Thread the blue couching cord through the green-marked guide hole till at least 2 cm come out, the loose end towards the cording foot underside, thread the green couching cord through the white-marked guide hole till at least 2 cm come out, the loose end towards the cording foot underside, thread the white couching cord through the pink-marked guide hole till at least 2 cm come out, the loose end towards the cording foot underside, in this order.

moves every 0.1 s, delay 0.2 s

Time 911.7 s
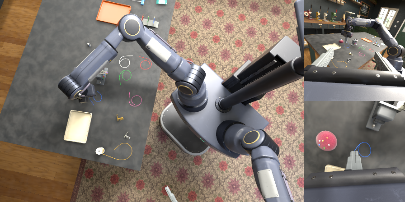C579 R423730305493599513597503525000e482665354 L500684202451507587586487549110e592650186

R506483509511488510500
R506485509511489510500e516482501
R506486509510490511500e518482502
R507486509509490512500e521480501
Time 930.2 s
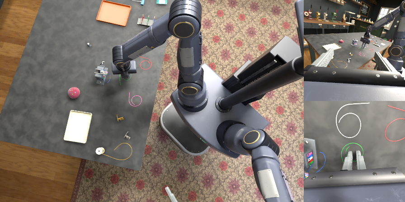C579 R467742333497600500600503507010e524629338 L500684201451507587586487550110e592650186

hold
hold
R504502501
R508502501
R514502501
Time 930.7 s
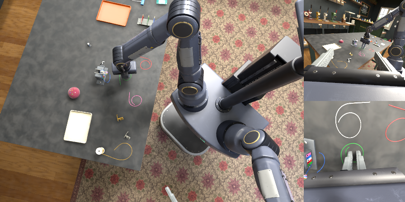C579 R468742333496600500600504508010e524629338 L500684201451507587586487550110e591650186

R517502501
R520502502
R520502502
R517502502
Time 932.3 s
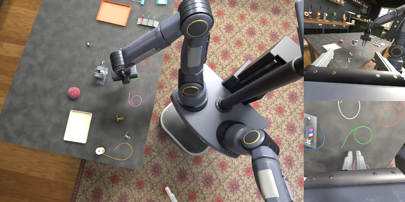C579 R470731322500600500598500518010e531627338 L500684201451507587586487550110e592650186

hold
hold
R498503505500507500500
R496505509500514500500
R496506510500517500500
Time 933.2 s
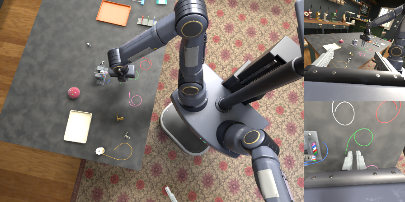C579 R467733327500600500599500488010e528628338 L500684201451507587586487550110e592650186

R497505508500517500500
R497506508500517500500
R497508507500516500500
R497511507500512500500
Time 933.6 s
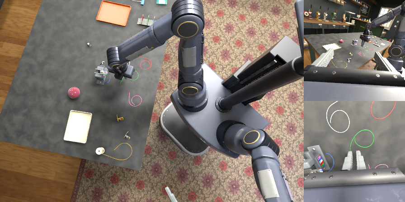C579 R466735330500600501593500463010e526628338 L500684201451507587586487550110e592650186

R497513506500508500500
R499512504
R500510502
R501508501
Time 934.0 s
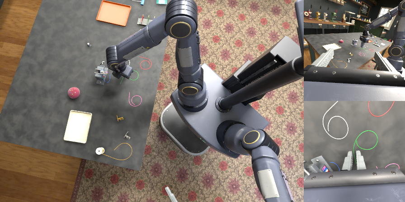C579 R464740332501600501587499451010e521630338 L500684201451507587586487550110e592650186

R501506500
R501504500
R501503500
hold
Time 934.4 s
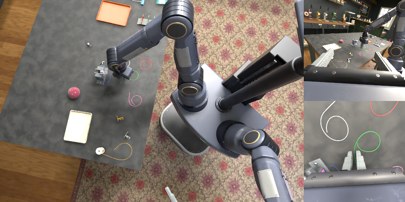C579 R464742332501600501587500451010e520630338 L500684201451507587586487550110e592650186

hold
R502502505500508500500
R503502509500515500500
R505502510500518500500
R507502508501517500500
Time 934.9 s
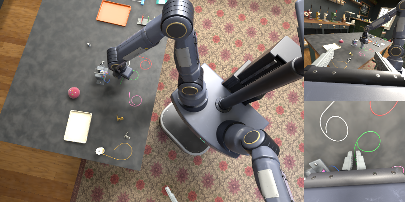C579 R464742333500600501583500444010e520630338 L500684201451507587586487550110e591650186

R506502506501510500500
hold
hold
R501502502500500499497
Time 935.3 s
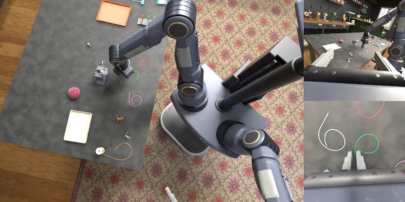C579 R466742336500600501571500430010e521630338 L500684201451507587586487550110e592650186

hold
hold
hold
R501502500500500500497
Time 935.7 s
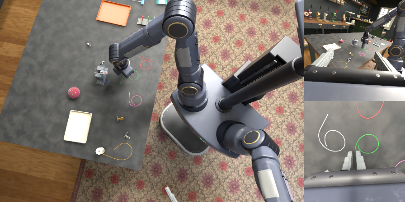C579 R466742336501600501571500429004e521630338 L500684201451507587586487549110e592650186

hold
hold
hold
R501495500501498500500
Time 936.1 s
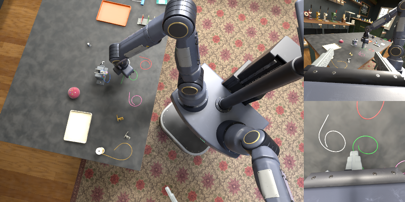C579 R466742336501600500570500429000e521630338 L500684202451507587586487549110e592650186

R501488500501496499500
R501484501503492496500
R501485501505486494500
R501487501506484495500
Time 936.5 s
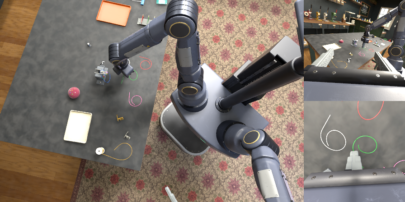C579 R466739336502600502573500432000e523629338 L500684201451507587586487550110e592650186

R501488502507484495500
R501489503507484496500
R500490502507483497500
R499490502508483498500
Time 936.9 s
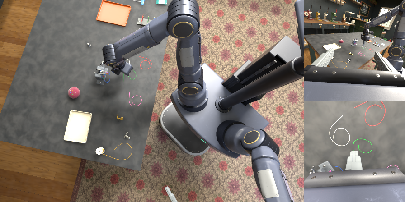C579 R466733337509599513587499451000e524629338 L500684201451507587586487550110e592650186

R499490502509484499500
R499491502509484500500
R499491502509484501500
R498491502509484501500
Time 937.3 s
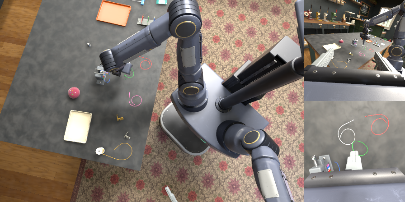C579 R466728338506596527597501475000e525629338 L500684201451507587586487550110e592650186

R497491502510485502500
R497491501510485504500
R497491501509485505500
R496491501509485506500
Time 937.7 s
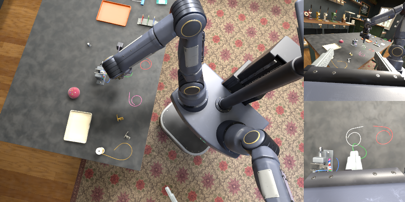C579 R464724338495591541600505499000e528628338 L500684201451507587586487550110e592650186

R495491501510485507500
R496491501509486507500
R495491500509486508500
R495491499509487510500
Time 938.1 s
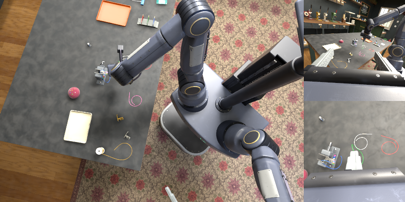C579 R462719339477583551596513523000e534627339 L500684201451507587586487549110e592650186

R495491499508488510500e516498498
R495491499508487511500
R495491499508488511500
R494491498507488512500
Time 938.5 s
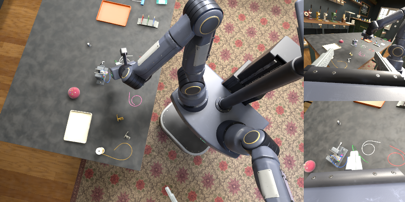C579 R460715338458573554588521542000e538627339 L500684201451507587586487549110e592650186

R493490498507488513500
R493490498507489514500
R493490498506490514500
R493490497506490514500
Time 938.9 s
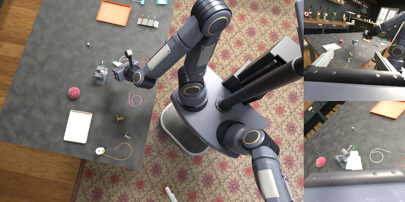C579 R457711337436557551574530560000e544626339 L500684201451507587586487549110e591650186

R493490497506490515500
R492491496505491516500
R491493495504491515500
R493495497502494510500e488502506
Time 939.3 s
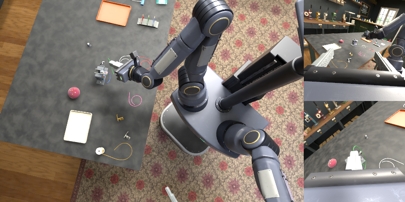C579 R453705335416533544554539574000e542626338 L500684201451507587586487550110e591650186

R497498499501497506500e493504511
R499500499500498504500e493504512
R499501500501499503500e494504512
R498500500501499503500e494505513
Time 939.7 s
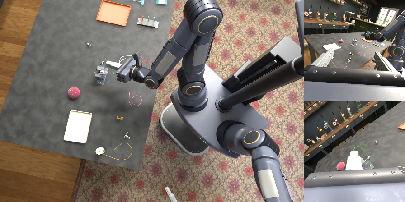C579 R450703334410521538543543579000e537627340 L500684201451507587586487550110e591650186

R498500500501498503500e494506515
R499501499500498503500e492506514
R499501500500499503500e492507514
R499500500501499503500e493508515
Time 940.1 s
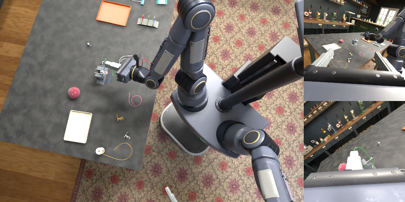C579 R449703334408516536539544581000e533629345 L500684201451507587586487550110e591650186

R499501500501499503500e493509516
R498502500500499504500e490510516
R497502500500498505500e485513520
R496505499501497505500e479516521
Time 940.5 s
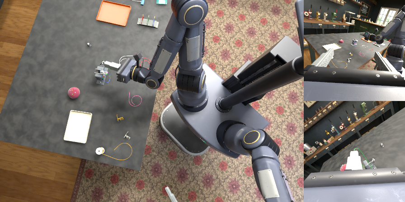C579 R449702333407512534536545582000e528632349 L500684201451507587586487550110e591650186

R496507498501497505500e476517519
R496507497501497506500e477518516
R496507498500498505500e479517513
R496510499500499503500e481519515
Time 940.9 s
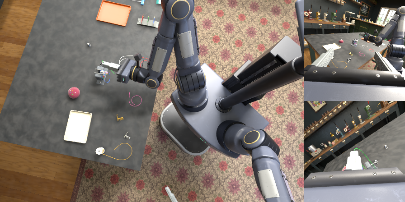C579 R447703333405503530528547584000e517641360 L500684201451507587586487550110e591650186

R497511500e484519515
R499508500
hold
hold
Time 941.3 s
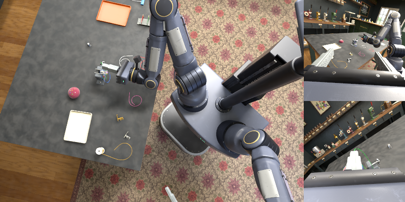C579 R445707332404500528525548584000e510649366 L500684201451507587586487550110e592650186

hold
hold
hold
hold
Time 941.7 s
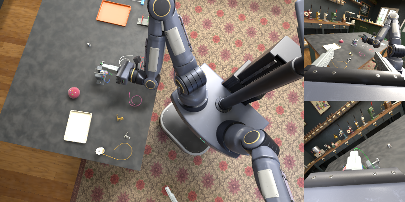C579 R445707332404500528525548584000e509650366 L500684201451507587586487550110e592650186

hold
hold
hold
hold
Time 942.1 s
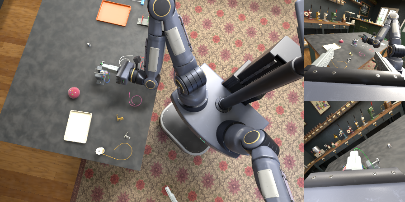C579 R445707332404500528525548584000e509650366 L500684201451507587586487550110e591650186

hold
hold
hold
hold
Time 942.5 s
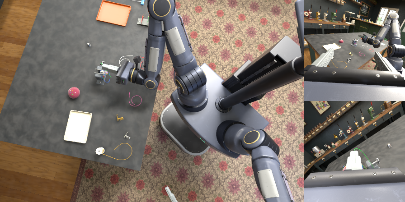C579 R445707332404500528525548584000e509650366 L500684201451507587586487550110e591650186

hold
hold
hold
hold
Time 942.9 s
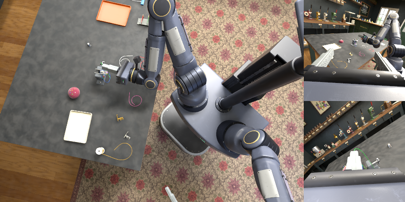C579 R445707332404500528525548584000e509650366 L500684201451507587586487550110e591650186

hold
hold
hold
hold
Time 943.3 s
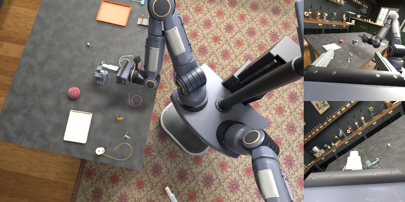C579 R445707332404500528525548584000e509650366 L500684201451507587586487550110e591650186

hold
hold
hold
hold
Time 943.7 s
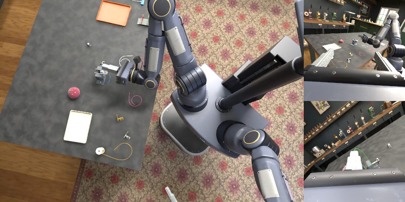C579 R445707332404500528525548584000e509650366 L500684201451507587586487550110e591650186

hold
hold
hold
hold
hold
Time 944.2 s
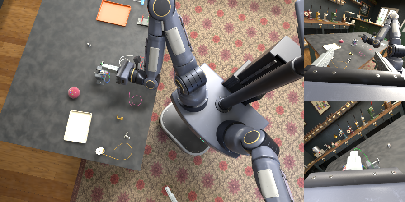C579 R445707332404500528525548584000e509650366 L500684201451507587586487550110e591650186

hold
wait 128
R500498501497501497500e518486495
R499495501494501494500e531479494
R498495499493501492500e533483498
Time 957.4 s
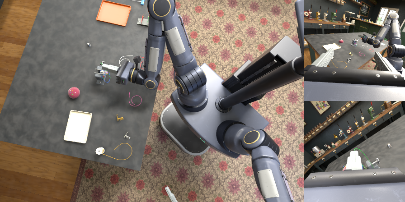C579 R445707332404500528525548584000e509650366 L500684201451507587586487550110e591650186

R496496498493502492500e527494507
R495498498494502494500e516504511
R494499498495501495500e508509512
R495500498e502508511
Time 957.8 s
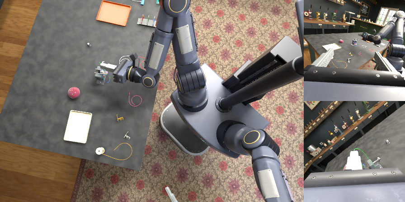C579 R443704332406514530533553578000e522645368 L500684201451507587586487549110e591650186

R497501499e497507508
Re498505505
hold
hold
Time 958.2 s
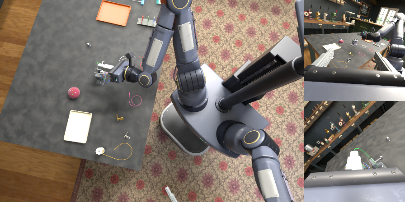C579 R441704331407519530536554576000e521648371 L500684201451507587586487549110e591650186

hold
hold
hold
hold
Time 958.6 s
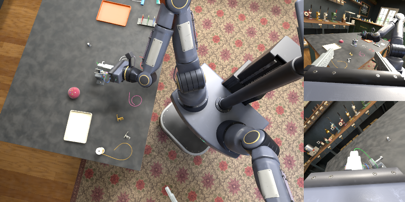C579 R441704331407519530535555576000e521648371 L500684201451507587586487550110e591650186

hold
hold
hold
hold
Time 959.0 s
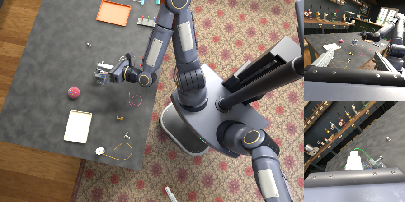C579 R441704331407519530535555576000e521648371 L500684201451507587586487550110e591650186

hold
hold
hold
hold
hold
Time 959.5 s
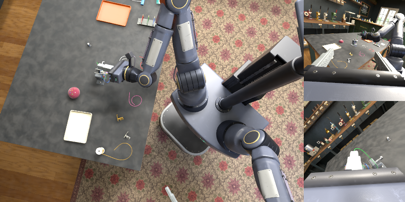C579 R441704331407519530535555576000e521648371 L500684201451507587586487550110e591650186

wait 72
R501505501e499504504
R502508502e496509507
R503510503e494511509
R503509503e494511509
R502509502e494511508
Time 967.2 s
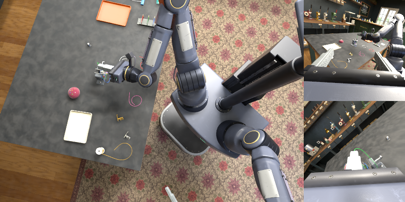C579 R441706332407519530535555576000e519651374 L500684201451507587586487550110e592650186

R502507501e495511507
R502505501e497511507
R502504500e498510507
hold
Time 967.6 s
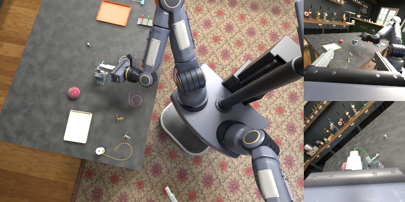C579 R442709333407519530535554576000e516655377 L500684201451507587586487550110e591650186

R501502500
hold
hold
hold
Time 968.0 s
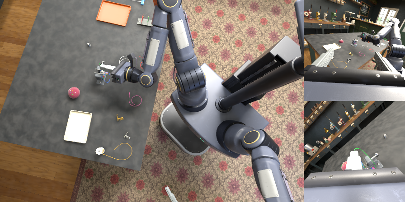C579 R442710333407519530535555576000e515658378 L500684202451507587586487550110e591650186

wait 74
Re501503503
R501501501e501507506
R501502501e500509507
R501503500e499509506
Re499506504
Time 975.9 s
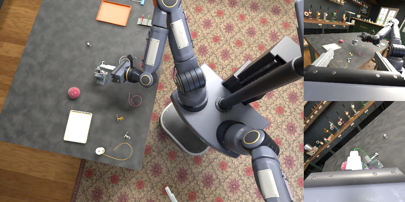C579 R442710333407519530536554576000e515661381 L500684201451507587586487550110e591650186

R501503500
R502503500
R502504500
hold
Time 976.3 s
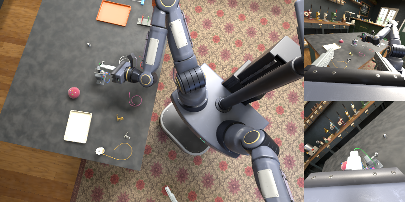C579 R442711333406519530535554576000e514663382 L500684202451507587586487550110e591650186

R501502500
hold
hold
hold
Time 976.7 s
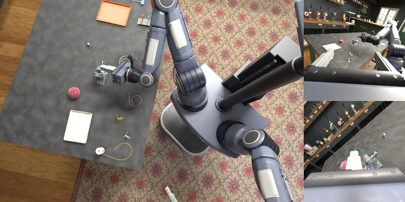C579 R442711333407519530535555576000e513664382 L500684202451507587586487550110e591650186

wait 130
R502505500
R503509500
R502511499503500500500
R502511497507499500500
R503510497510498500500
